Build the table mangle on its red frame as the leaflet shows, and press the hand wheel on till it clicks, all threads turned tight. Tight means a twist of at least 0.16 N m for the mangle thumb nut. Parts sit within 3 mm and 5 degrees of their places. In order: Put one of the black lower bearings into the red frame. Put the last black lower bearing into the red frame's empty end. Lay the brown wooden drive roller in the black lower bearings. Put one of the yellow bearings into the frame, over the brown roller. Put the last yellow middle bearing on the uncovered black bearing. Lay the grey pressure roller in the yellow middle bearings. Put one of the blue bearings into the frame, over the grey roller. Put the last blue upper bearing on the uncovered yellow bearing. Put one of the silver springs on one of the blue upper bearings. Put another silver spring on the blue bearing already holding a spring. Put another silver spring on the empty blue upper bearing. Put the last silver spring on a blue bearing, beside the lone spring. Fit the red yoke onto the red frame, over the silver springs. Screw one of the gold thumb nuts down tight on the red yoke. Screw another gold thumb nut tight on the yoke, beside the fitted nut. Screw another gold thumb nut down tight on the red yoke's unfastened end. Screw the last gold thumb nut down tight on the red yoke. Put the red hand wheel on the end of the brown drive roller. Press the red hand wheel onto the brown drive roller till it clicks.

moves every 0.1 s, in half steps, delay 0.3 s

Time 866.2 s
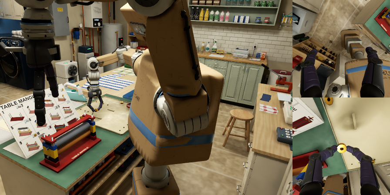C522 R420649561500600501571500570020t500483646i500520646e469557567 L446548360500600500480500598126t500575646i500426647e505484350

R442492406500464500500
R452486405500464500500
R459476402499464502500e439478437
R468466400501464503500e446460436
R476458400502464501500e449454431
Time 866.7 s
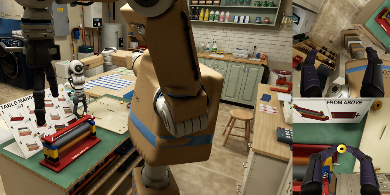C522 R402648534500600500540500592020t500483646i500520646e446558551 L446548359500600500480500598126t500575646i500426647e505485351

R483454399500466500500e457458433
R486452401500468500500e464456430
R487450399500466500500e466460422
R489450400500468500500e471466420
R491452397500466500500e476462411
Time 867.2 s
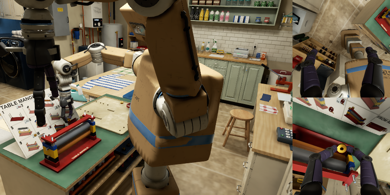C522 R394640510499600500511500599020t500483646i500520646e435549538 L446548359500600500480500598126t500575646i500426647e505484350

R491454397500466500500e481468407
R493464398500468500500e486480405
R496474395498468499500
R502484410500470500500
R506492428500476500500
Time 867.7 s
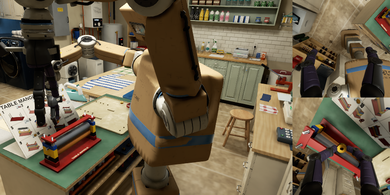C522 R390628483499600501480499598020t500483646i500520646e428539516 L446548359500600500480500598126t500575646i500426647e505484350

R504496459
hold
R503498502499500502500
hold
hold
